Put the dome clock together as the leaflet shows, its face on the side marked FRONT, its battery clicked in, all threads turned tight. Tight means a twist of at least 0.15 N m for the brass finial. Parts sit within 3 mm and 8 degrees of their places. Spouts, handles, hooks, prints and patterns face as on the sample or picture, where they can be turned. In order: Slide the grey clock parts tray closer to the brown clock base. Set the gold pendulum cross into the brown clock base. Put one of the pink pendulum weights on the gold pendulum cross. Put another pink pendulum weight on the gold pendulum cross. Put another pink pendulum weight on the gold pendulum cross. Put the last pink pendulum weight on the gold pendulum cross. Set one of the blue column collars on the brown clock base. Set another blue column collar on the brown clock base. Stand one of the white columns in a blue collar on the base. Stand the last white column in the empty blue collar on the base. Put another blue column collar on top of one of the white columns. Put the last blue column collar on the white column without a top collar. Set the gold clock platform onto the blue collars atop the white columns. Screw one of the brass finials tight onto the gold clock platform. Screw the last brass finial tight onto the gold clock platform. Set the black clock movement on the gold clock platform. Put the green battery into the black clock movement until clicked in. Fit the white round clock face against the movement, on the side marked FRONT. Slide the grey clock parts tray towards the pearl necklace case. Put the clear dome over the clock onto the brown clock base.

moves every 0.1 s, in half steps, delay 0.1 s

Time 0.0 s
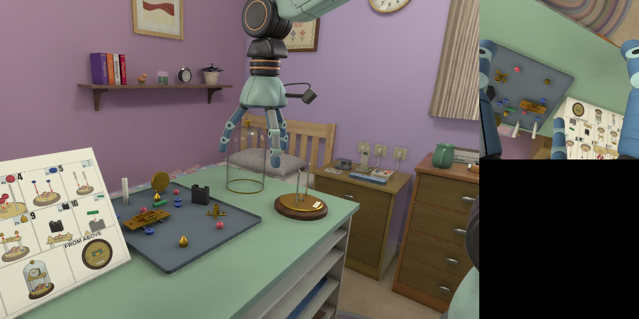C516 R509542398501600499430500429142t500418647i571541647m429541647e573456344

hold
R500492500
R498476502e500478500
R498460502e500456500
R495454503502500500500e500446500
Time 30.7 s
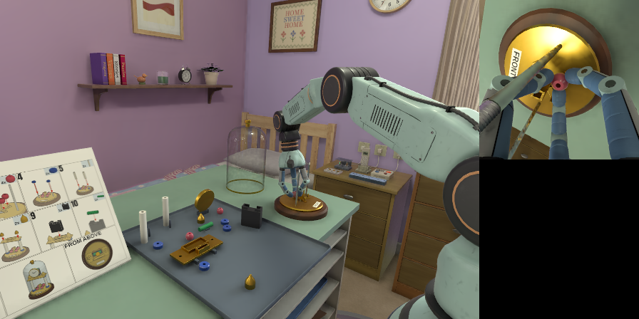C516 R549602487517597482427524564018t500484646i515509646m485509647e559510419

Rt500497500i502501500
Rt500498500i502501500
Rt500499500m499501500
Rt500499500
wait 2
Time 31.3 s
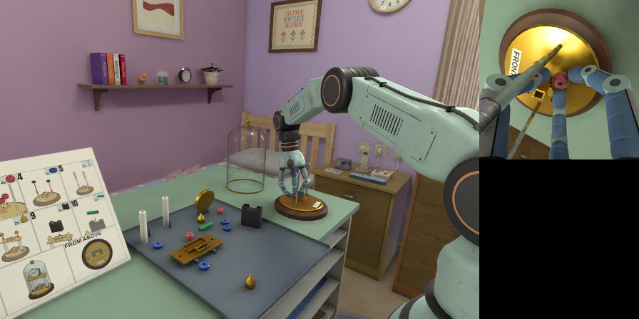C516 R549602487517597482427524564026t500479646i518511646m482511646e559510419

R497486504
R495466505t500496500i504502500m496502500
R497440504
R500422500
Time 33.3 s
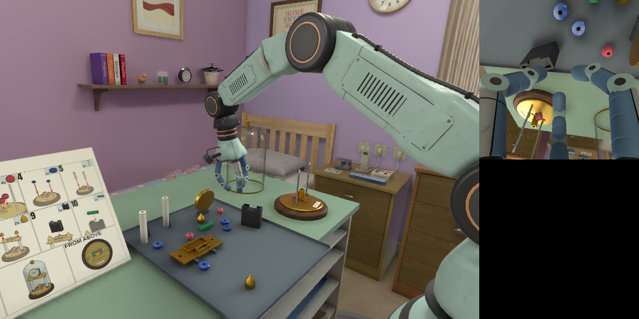C516 R493587455520598499473506596034t500475646i522513646m478513646e532489394

R424528435512524500500
R424528433512524500500
R424528435512524500500
R425532436512524500500
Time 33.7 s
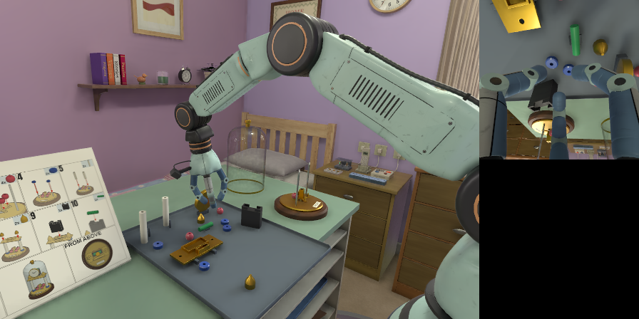C516 R478593442521598504488498599034t500475646i522513646m478513646e525491389

R434538444512522500500
R445542450510518502500
R462538468508514502500
R479532483506510501500
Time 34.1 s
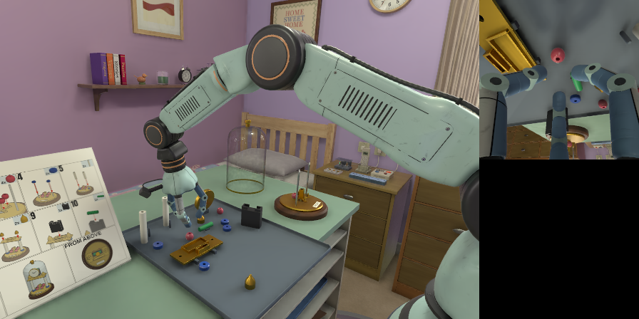C516 R464602430522597510505489599034t500475646i522513646m478513646e514499382

R493520494
hold
hold
R505514503
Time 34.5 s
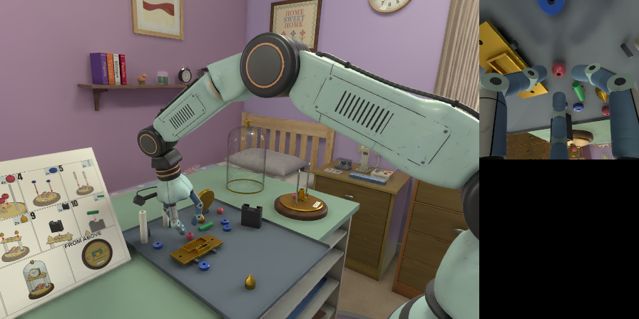C516 R463604429522597511507488599034t500475646i522513646m478513646e513500381

R511530506498502502500
R511536506
R509534504500500500500
R505520503
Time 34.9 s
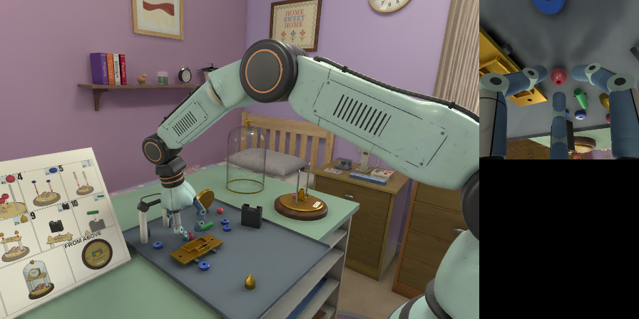C516 R465610430522597509508489599034t500475646i522513646m478513646e513502383

hold
hold
Rt500504500i496498500m504498500
hold
Rt500504500m504498500
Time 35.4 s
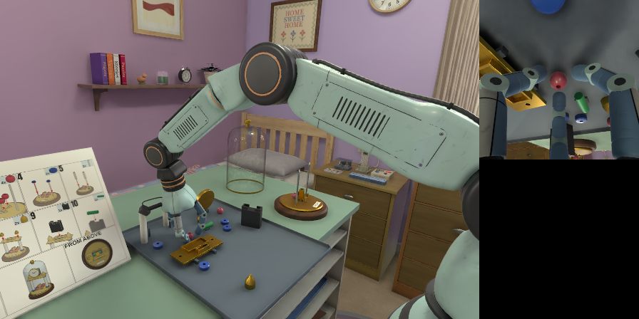C516 R466612431522597510507488599031t500477646i520512646m479512646e513503383

Rt500504500i496498500m504498500
Rt500504500i496498500m504498500
Rt500504500i496498500m504498500
Rt500504500i496498500m504497500
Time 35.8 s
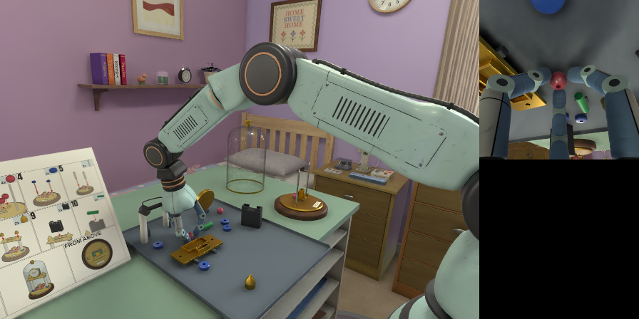C516 R466612431522597510507488599022t500481646i517510646m483510646e513503383

Rt500504500i496498500m504497500
Rt500501499i499499499m501499499
Rt500503498i495497497m505497497
Rt500507496i491494494m509494494
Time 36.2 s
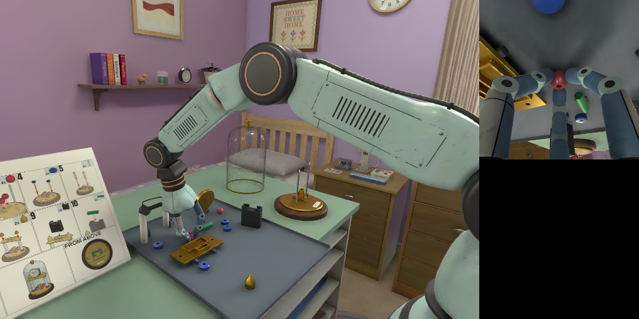C516 R466612431522597510507488599018t500484647i514509647m485509647e513503383

Rt500509496i490494494m511493494
Ri491494495
Rm510494495
hold
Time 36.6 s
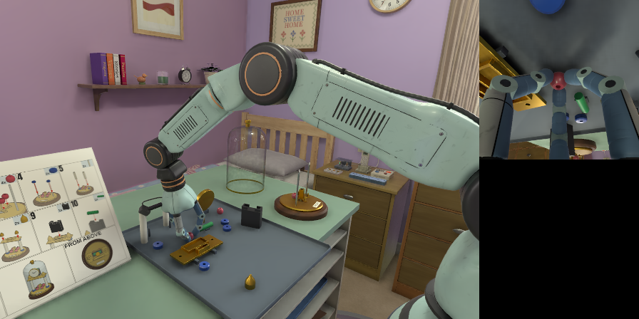C516 R466612431522597510507488599016t500484646i513508645m486508646e513503383

hold
R500484500
R504466503500502500500
R518450512500508502500
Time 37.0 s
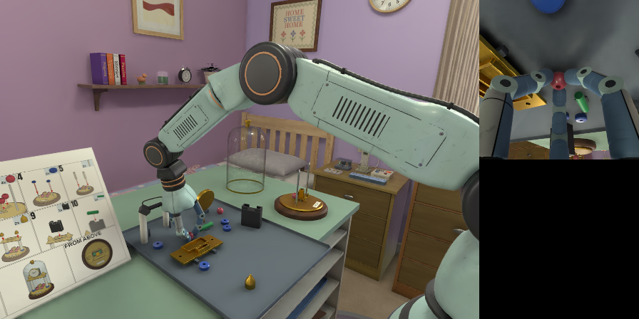C516 R466610431522597510508488599016t500484646i513508645m486508646e514501383

R536444526499516504500
R557446542499522504500
R573454554500522502500
R578462557500524502500
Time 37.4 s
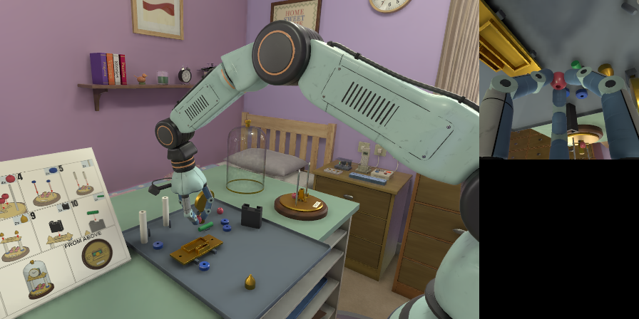C516 R475599438520598507520489597016t500484646i513508645m486508646e522492386

R580468559500524502500
R582470560500522502500
R582472560500524502500
R580474559500524502500
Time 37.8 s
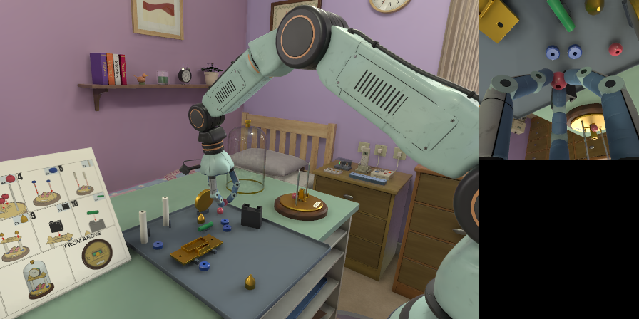C516 R493591450519598503537490592016t500484646i513508645m486508646e533486392

R579474561500522500500
R581472562500524500500
R582472560500524502500
R582474560500524502500
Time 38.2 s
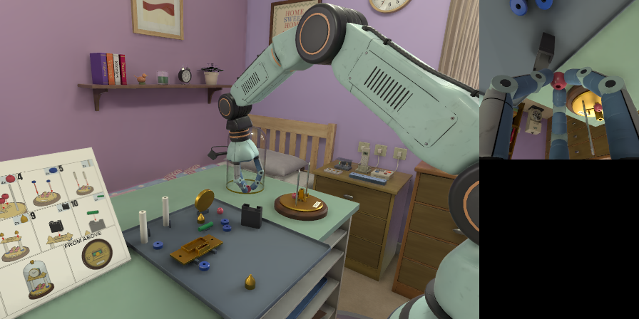C516 R508586462518598500552491585016t500484646i513508645m486508646e540485397

R582474560498522500500
R580474559498522500500i492495496m509493495
R581474562500524500500
R583478562500524500500
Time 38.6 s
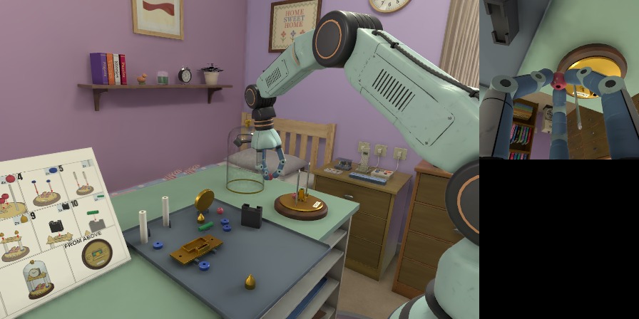C516 R526580475517598495566492575016t500484646i513508645m486508646e550486404

R581486562498524500500
R579502561498524498500
R574522556500522498500
R557544542500520500500
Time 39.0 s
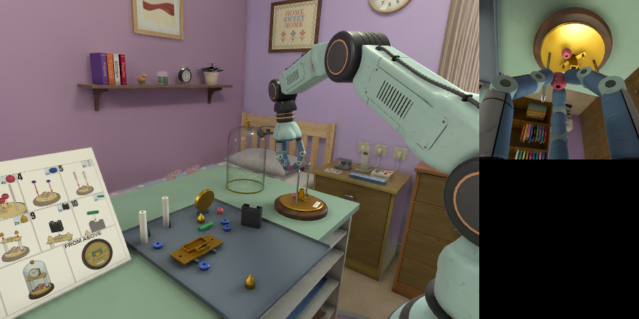C516 R544578488516598491579493561016t500484646i513508645m486508646e559495412

R535558528500518500500
R519556516500514498500
R507542506500510498500
R500522500
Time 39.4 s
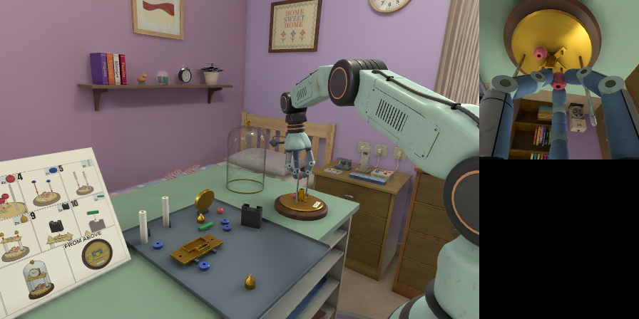C516 R553589495515598488586493550016t500484646i513508645m486508646e563507419

hold
R500500500
hold
R500502500
R500512502498500498500
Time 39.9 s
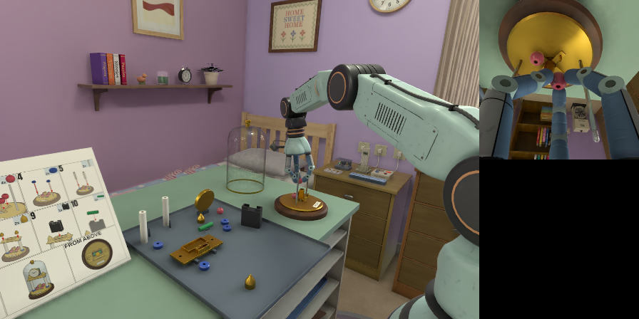C516 R553591495515598488587493548016t500484646i513508645m486508646e563508420

R497524504499500496500
R497530504499500496500
R498532502
R500528502
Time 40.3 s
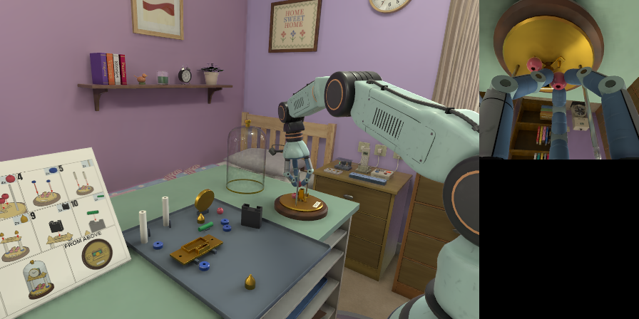C516 R553596495517598487587491548016t500484646i513508645m486508646e562513421

R500522500
R500510500
hold
hold
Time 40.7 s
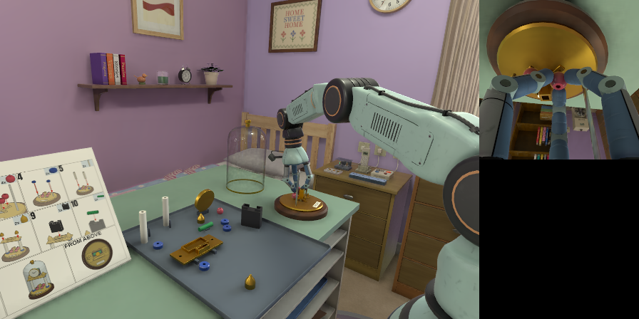C516 R553601495517598487587491548016t500484646i513508645m486508646e562516422

R500504500
R500508502t500507497i495496498m507495497
Rt500502499i498499499m502498499
R500502500t500499500i501500500m499500500
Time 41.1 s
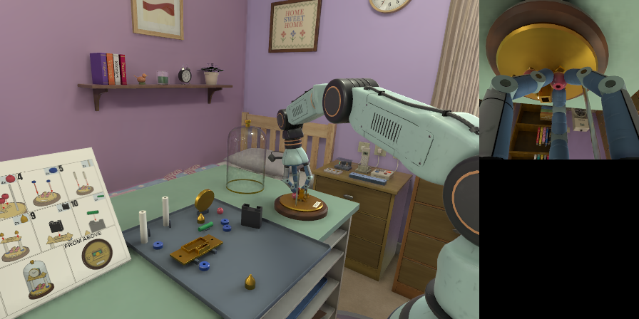C516 R553601496517598487587491548016t500484646i514508646m486508646e562516422

Rt500497500i503502500m497501500
Rt500497500m498501500
hold
Rt500498500m498501500
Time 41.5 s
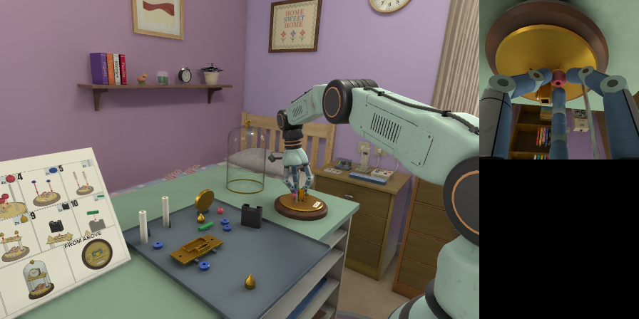C516 R553602495517598487587491548021t500481646i516509646m484509646e562516422

Ri502501500
hold
Rt500499500m499501500
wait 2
R498482502
R493462503500498500500
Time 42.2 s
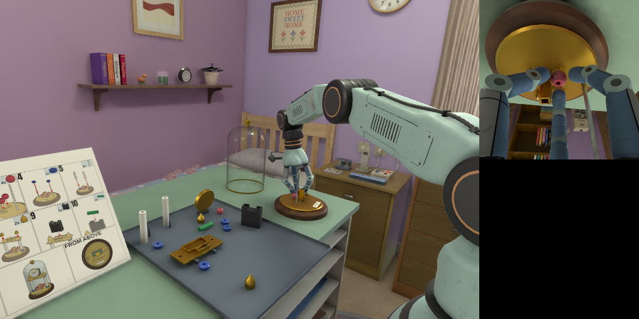C516 R553600496517598487587491548026t500479646i518511646m482511646e562516422

R485440495500492500500
R473424484500488500500
R449430469500484500500
R428444454500482500500
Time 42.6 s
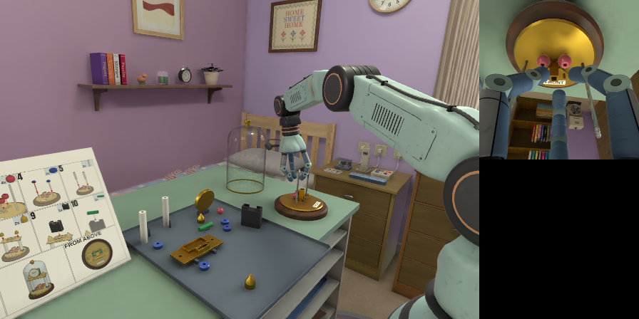C516 R548587494518598489584491554026t500479646i518511646m482511646e560509419

R415464448500482500500
R409480446500482500500
R405492444498482500500
R407498444500484502500
